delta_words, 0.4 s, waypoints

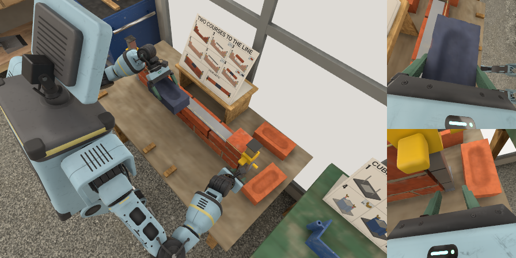R 210 1055 387, 52 71 47, 67 0 -74, 50. L -129 892 764, 44 75 -50, -75 -1 -67, 102. Base. Camera 1191, 0 85 52, 100 0 0

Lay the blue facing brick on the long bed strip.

R left 1 near 1 L right 24 up 4 away 17 tipaway 0 close 14 B500500500
